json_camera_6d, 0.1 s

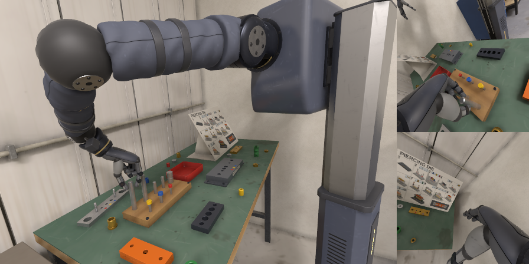R 440 -280 1097, 8 97 21, -62 -12 78, 96, tips 15 -12 123, 21 106 124, 4 106 125, -13 107 122, -28 104 102. L -216 169 603, 8 98 20, -84 17 -51, 8, tips 15 -31 125, 16 -64 126, 6 -44 74, -10 -40 66, -22 -39 59. Base. Camera 1206, -8 -97 -21
{"right": {"position": [0.440, -0.280, 1.097], "rotation": [-0.784, 0.191, -0.590, -0.615, -0.119, 0.779], "gripper": 0.096, "thumb": [0.015, -0.012, 0.123], "index": [0.021, 0.106, 0.124], "middle": [0.004, 0.106, 0.125], "ring": [-0.013, 0.107, 0.122], "little": [-0.028, 0.104, 0.102]}, "left": {"position": [-0.216, 0.169, 0.603], "rotation": [0.534, 0.132, -0.835, -0.842, 0.173, -0.511], "gripper": 0.008, "thumb": [0.015, -0.031, 0.125], "index": [0.016, -0.064, 0.126], "middle": [0.006, -0.044, 0.074], "ring": [-0.010, -0.040, 0.066], "little": [-0.022, -0.039, 0.059]}, "base": [0.000, 0.000, 0.000]}

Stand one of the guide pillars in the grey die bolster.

{"right": {"position": [0.440, -0.280, 1.097], "rotation": [-0.784, 0.191, -0.590, -0.615, -0.120, 0.779], "gripper": 0.096, "thumb": [0.015, -0.012, 0.123], "index": [0.021, 0.106, 0.124], "middle": [0.004, 0.106, 0.125], "ring": [-0.013, 0.107, 0.122], "little": [-0.028, 0.104, 0.102]}, "left": {"position": [-0.216, 0.169, 0.603], "rotation": [0.534, 0.133, -0.835, -0.842, 0.173, -0.511], "gripper": 0.001, "thumb": [0.015, -0.036, 0.125], "index": [0.016, -0.058, 0.126], "middle": [0.006, -0.044, 0.074], "ring": [-0.010, -0.040, 0.066], "little": [-0.022, -0.039, 0.059]}, "base": [0.000, 0.000, 0.000]}
